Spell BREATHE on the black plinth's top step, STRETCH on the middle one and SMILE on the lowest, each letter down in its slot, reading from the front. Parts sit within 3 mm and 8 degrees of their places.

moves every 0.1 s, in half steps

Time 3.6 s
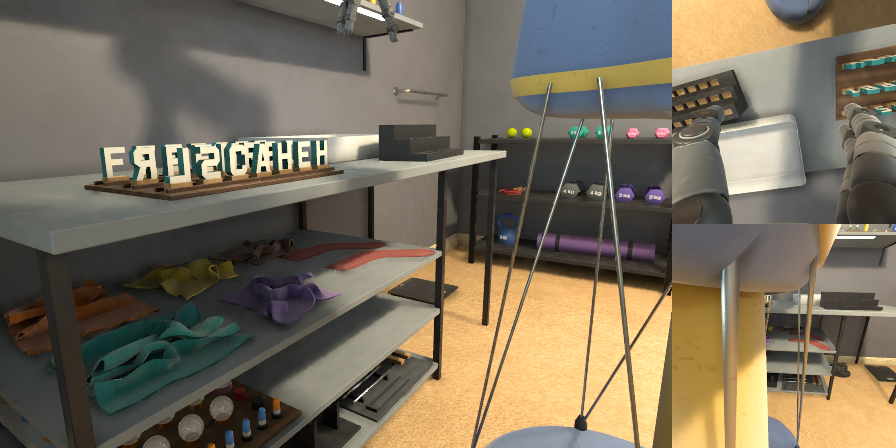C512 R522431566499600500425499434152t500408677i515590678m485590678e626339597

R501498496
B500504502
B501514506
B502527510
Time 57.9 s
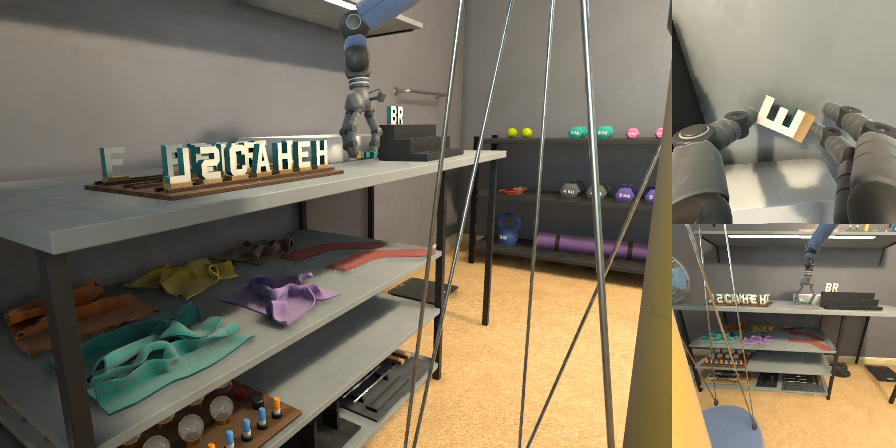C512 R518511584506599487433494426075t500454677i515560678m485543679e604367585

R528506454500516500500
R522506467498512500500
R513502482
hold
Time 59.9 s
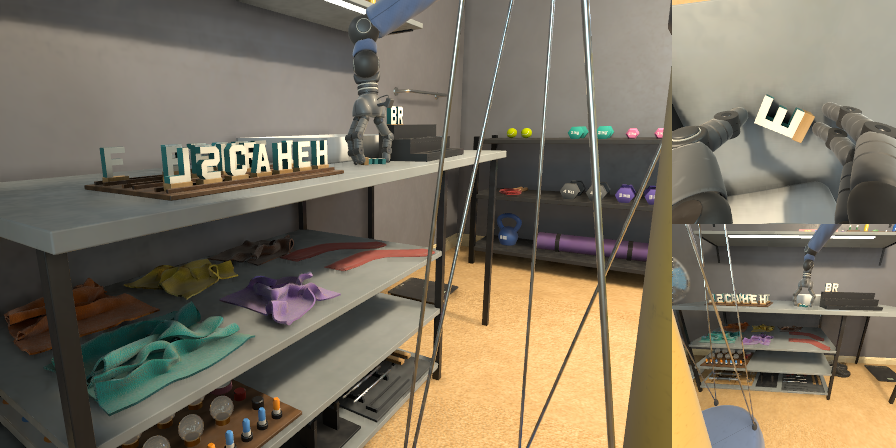C512 R523515578505599487427495432094t500439676i515560678m485552679e609370584

Rt500505500
Rt500506501
hold
hold
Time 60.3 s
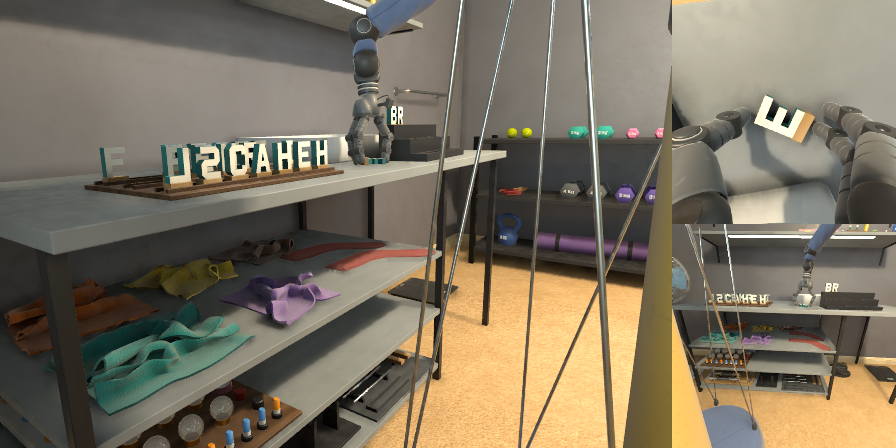C512 R523515578505599487427494432089t500445676i515560678m485552679e609370584

Rt500503501
Rt500504501
Rt500505501
R499496496m500500499
R499486496t500502500
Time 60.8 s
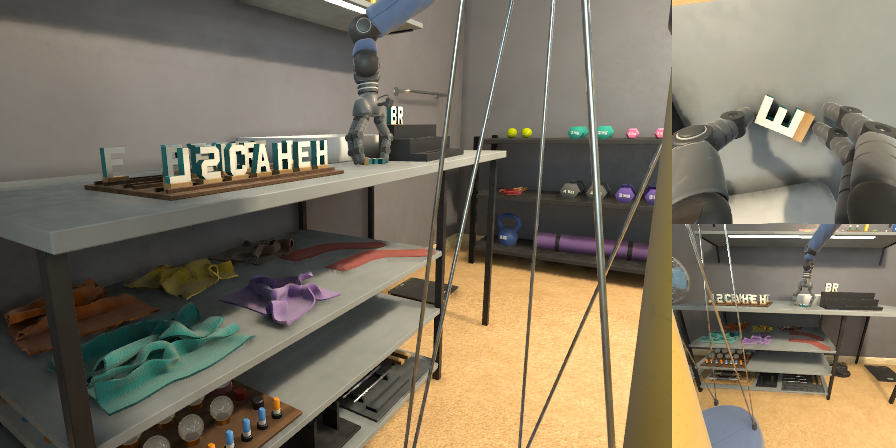C512 R523515577505599487427495432084t500449677i515560678m485552679e609370584

R500474498t500499499
R500458498t500497499m500501500e508480503
R501452496e509476504
R499466496t500498500
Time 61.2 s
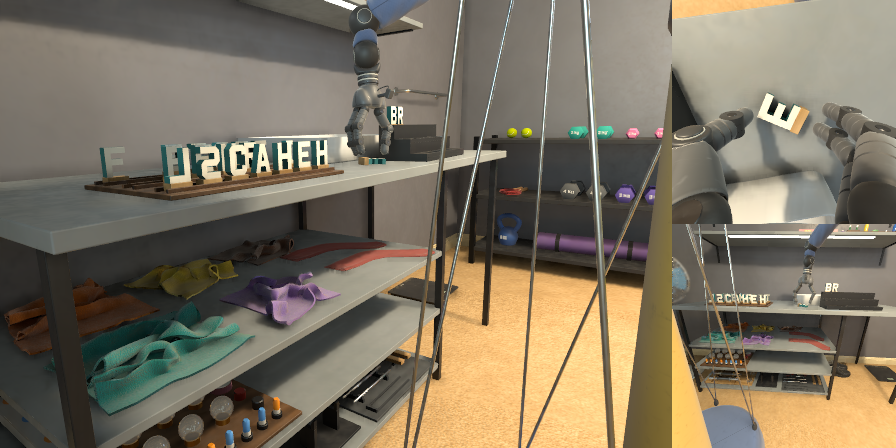C512 R523508578505599487427494432086t500447677i515560678m485552678e612366585

R501488496
hold
hold
hold
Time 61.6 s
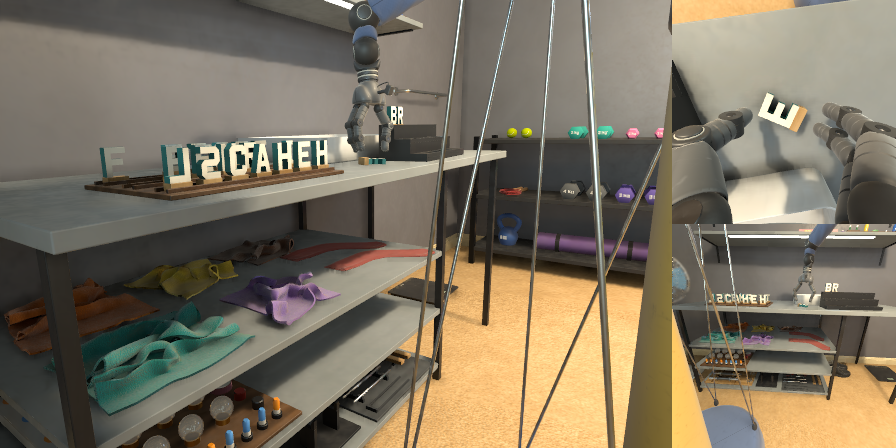C512 R523507577505599487427494432087t500446677i515560678m485552678e612365585

hold
Rt500511500i500491500m500492500
hold
Rt500511500i500491500m500492500
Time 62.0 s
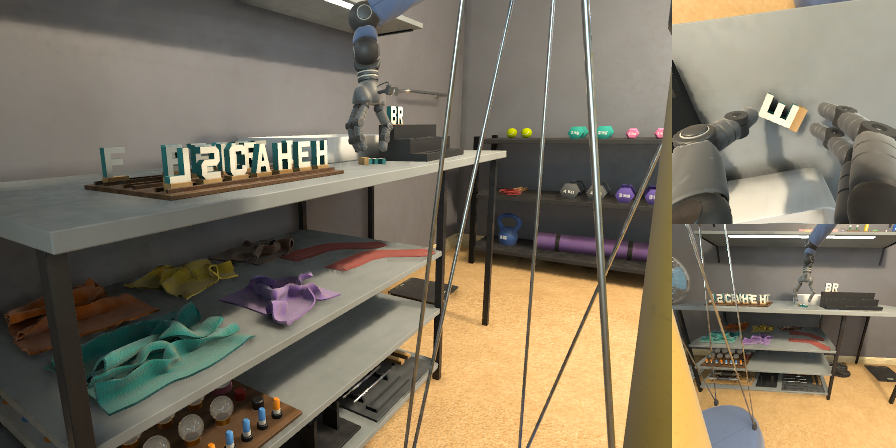C512 R523506577505599487427494432071t500456677i515553678m485546678e612365585

Rt500509500i500491500m500493500
Rt500509500i500491500m500493500
Ri500492500m500493500
Ri500494500m500494500
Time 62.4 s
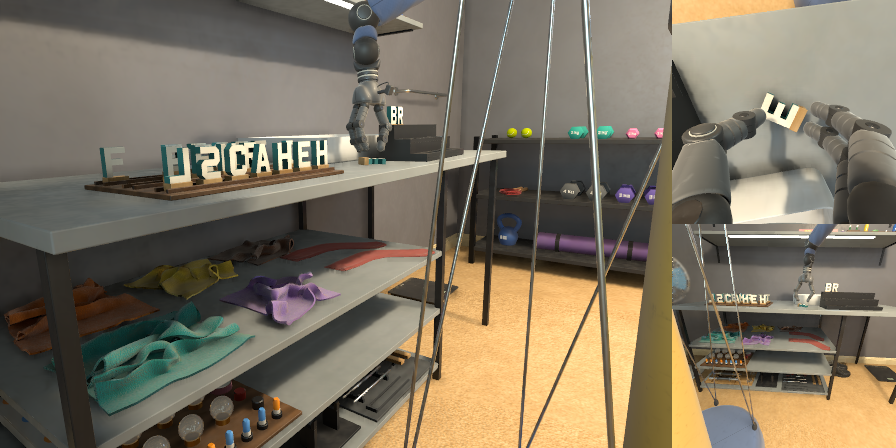C512 R523506577505599486427494432053t500465677i515543678m485538678e612365585

Rm500494500
hold
Rm500497500
hold
hold
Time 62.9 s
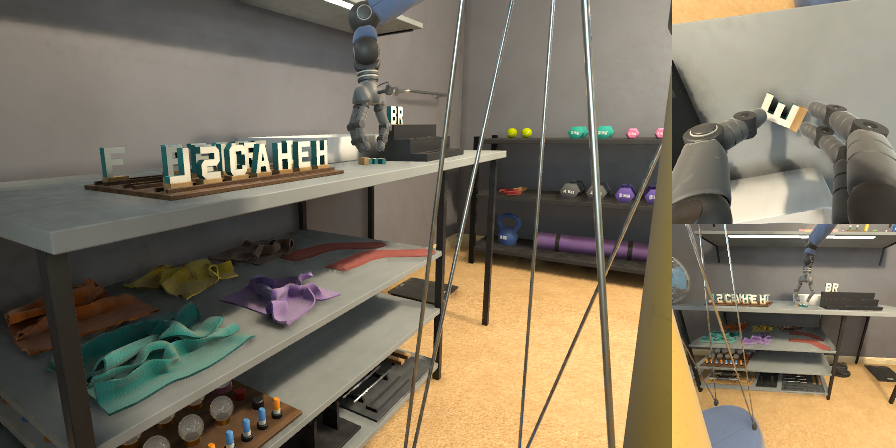C512 R523506577505599486427494432049t500465677i515541678m485533678e612365585

R502482498500502500500
R504470501498508500500
R506472503486538498500
R508484503474568495500
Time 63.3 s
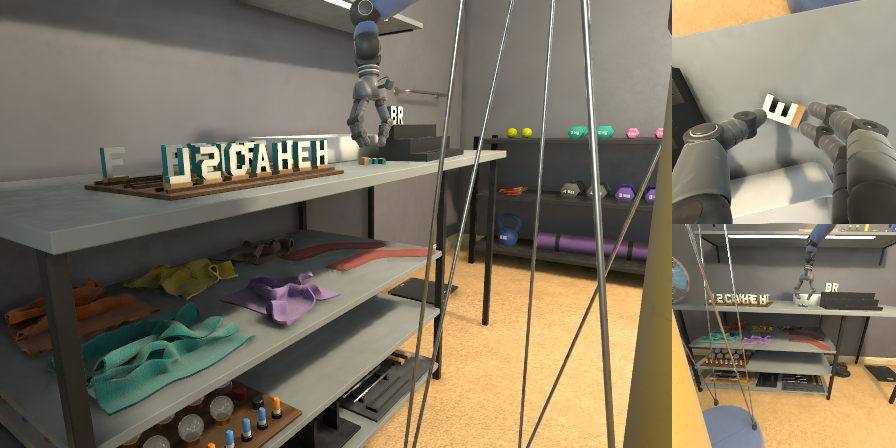C512 R523502578504598482419492442049t500466677i515541678m485533678e615365585

R509494504470582497500e546520492
R511498504469584501500e563520489
R513498504468584507500
R514500502469586513500
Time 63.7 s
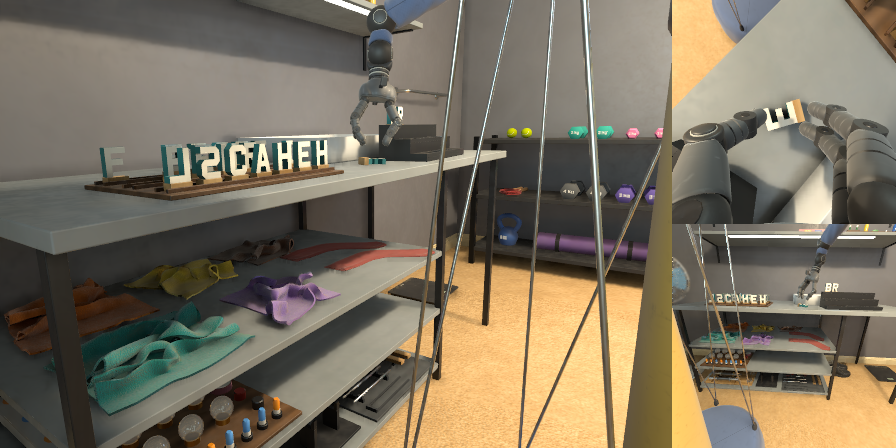C512 R525502579487592462401486502048t500466677i515540678m485533678e628369583

R514504500473584517500
R514504499476582520500
R513506498480578523500e619508458
R509506496483574525500
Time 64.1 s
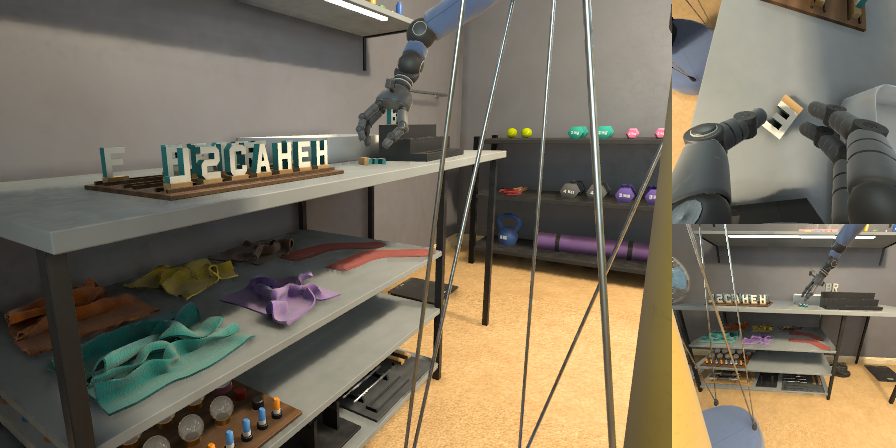C512 R527503579458583463418482554048t500466677i515540678m485533678e653373576

R507510495488560522500
R507516497495538515500
R502514498498520510500
R501508496
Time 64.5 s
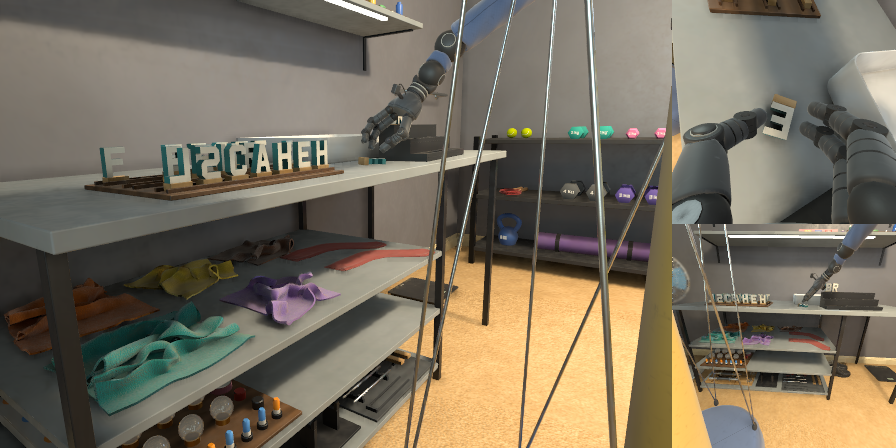C512 R527506580436573476446479581048t500466677i515540678m485533678e665374571

hold
hold
hold
R498508498
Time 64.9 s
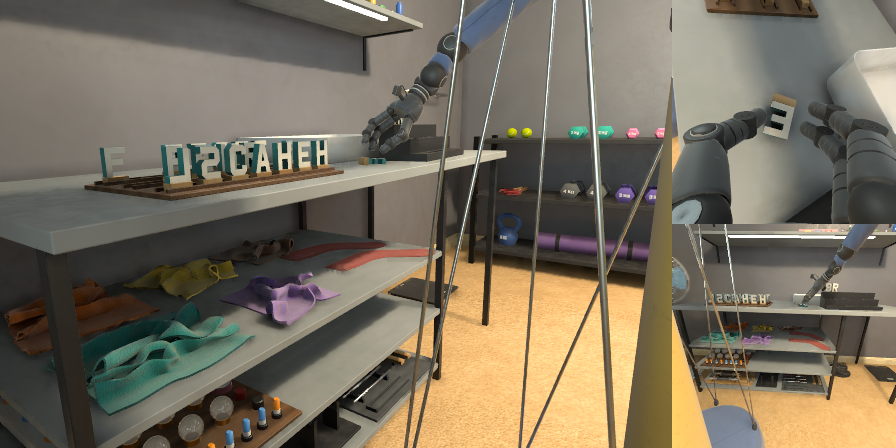C512 R528506580435573477447479582048t500466677i515540678m485533678e665374571

R494518497
R491522496498500498500
R489522494
R491518494
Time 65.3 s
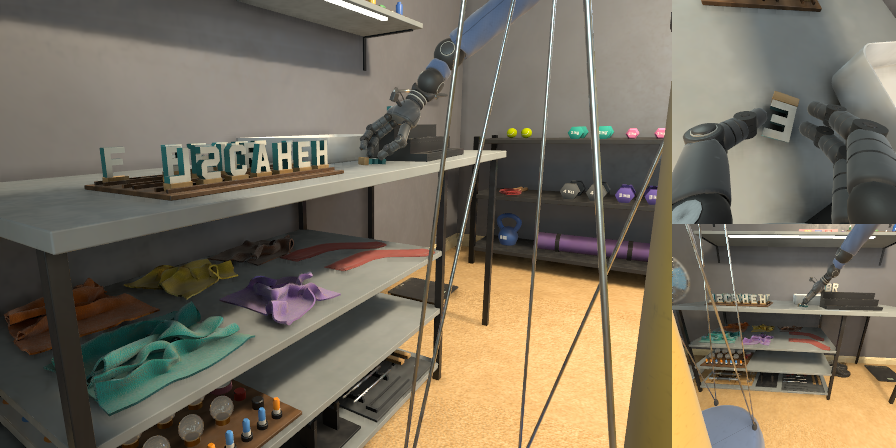C512 R526511579436573476446480582048t500466677i515540678m485533678e662378571

R495512495502500500500
R497506495
R499504496
hold
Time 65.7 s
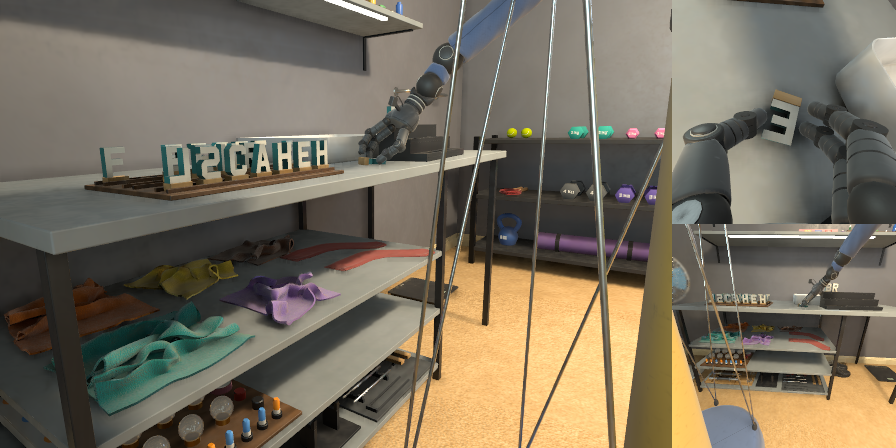C512 R525514579436573476446479582048t500466677i515540678m485533678e661379571

hold
Rt500502500m500496501
Rt500507500
Rm500496501
Rm500496501
